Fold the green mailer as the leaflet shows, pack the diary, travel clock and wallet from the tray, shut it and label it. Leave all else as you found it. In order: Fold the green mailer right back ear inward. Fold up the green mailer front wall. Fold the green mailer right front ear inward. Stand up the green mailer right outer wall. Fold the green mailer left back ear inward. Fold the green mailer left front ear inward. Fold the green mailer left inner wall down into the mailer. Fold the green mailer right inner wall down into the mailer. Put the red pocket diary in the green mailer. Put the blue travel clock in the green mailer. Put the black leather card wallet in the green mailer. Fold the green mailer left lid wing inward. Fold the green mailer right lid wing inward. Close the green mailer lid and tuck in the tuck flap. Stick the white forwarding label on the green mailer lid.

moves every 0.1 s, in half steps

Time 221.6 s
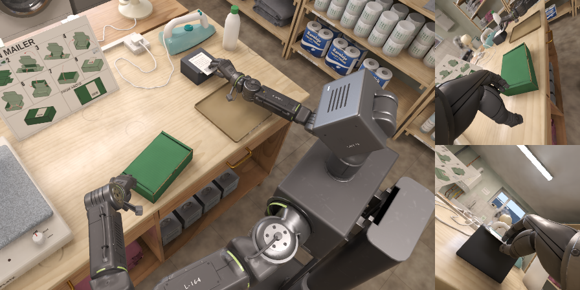C556 R516753512445562557457421544005t513533604i518550605m504552605r489549603l477547592e611737435 L453737361500600500487500401060t513497604i517424605m503424605r490424602l477422591e473678270

Rt501508497m500498499
Ri499494498
Rt500507498i499493498r500496498
Rt500508498i499492498m500498500
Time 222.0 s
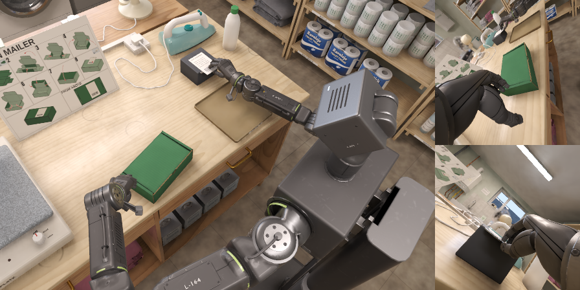C556 R516753512445561557457421544002t513536603i518550605m504551604r489549603l477548592e611737435 L453737361500600500487500401060t513497604i517424605m503424605r490424602l477422591e473678270

Rt501508497i499491497m500497500
Rt501509497
Rm500497499l500499500
Ri500491497
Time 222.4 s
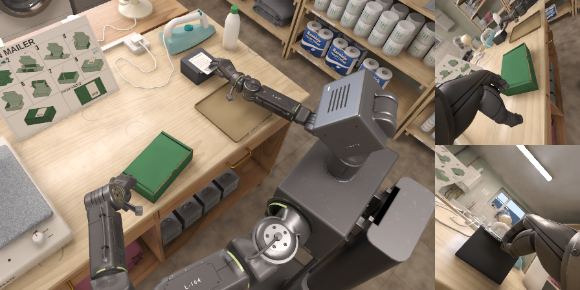C556 R516752512445561557457421544000t513537603i517549605m504551604r489548602l477547592e611737435 L453737360500600500487500401060t513497604i517424605m503424605r490424602l477422591e473678270

hold
hold
R507498495
R513492490
R520482484
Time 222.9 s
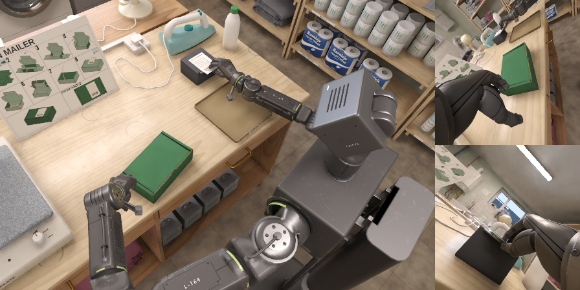C556 R516752512445561557457421544000t513538603i518550605m504550604r489548602l477547592e612737436 L453738361500600500487500401060t513497604i517424605m503424605r490424602l477422591e473678270

R525472477i500490496m500496498
R532458468e559470524
R539446463t500507497i499491497m500497499l500499500e565464527
R539436461i499493498e569456529
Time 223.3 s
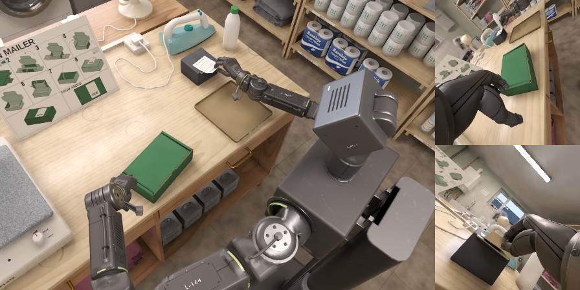C556 R521745507445561557457421544000t513538603i518546604m504549604r490545601l477547592e621733439 L454737360500600501487501401060t513497604i517424605m503424605r490424602l477422591e473678270

R540430457500498500500t500508497r500501501e571450527
R539422445t501508497m500497499e572446523
R533420430e566446521
R508436408500496502500
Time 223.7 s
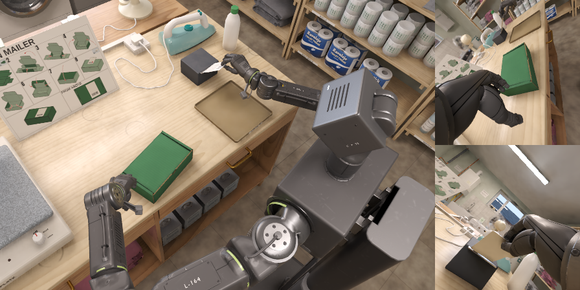C556 R527734499445561557457421544000t513538603i517546605m504548604r489546602l477546592e633725443 L453737361500600500487500401060t513497604i517424605m503424605r490424602l477422591e473678270

R476458390500494502500
R449480378500492500500
R434492374500492500500e452542484
R428498372500492500500e438548478
